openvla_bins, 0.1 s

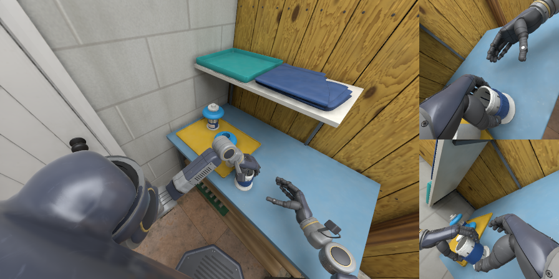R 263 201 563, -76 -28 58, 62 -56 54, 88, tips 15 -4 125, 21 98 126, 4 99 126, -13 99 122, -28 97 106. L 164 164 634, 1 70 72, -97 17 -16, 64, tips 16 -8 125, 21 -87 126, 4 -88 125, -13 -82 122, -28 -84 109. Base. Camera 647, 0 -69 -72

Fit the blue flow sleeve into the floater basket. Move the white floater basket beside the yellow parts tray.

128 128 128 128 128 128 233 128 128 128 128 128 128 128 128 128 128 128 128 128 128 128 127 131 132 128 128 128 131 127 134 130 128 125 128 127 126 128 128 128 128 128 128 128 128 128 128
